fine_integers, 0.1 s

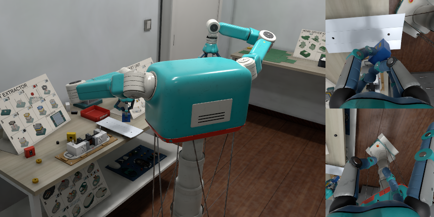R 354 -273 359, 0 0 -100, -100 0 0, 19, tips 0 -16 123, 93 0 111, 0 16 123, -96 0 108. L 373 202 129, -1 2 -100, -32 -95 -2, 0, tips 0 -18 99, 17 0 124, 0 -19 87, -17 0 124. Base. Camera -1192 727 912, 82 -39 -41, -41 -91 4
35377,-27281,35873,22236,-22170,16,1879,0,-1610,12311,9312,0,11129,0,1609,12304,-9630,0,10831,37348,20244,12883,-30793,5087,184,0,0,-1776,9853,1663,0,12427,0,-1903,8714,-1664,0,12384,0,0,0

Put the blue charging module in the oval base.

35380,-27257,35907,22241,-22172,33,1888,0,-1617,12310,9640,0,10812,0,1586,12308,-9589,0,10877,33898,25377,14155,-31009,1424,336,0,0,-2206,8959,923,0,12117,0,-1928,9077,-941,0,12110,-2,3,3
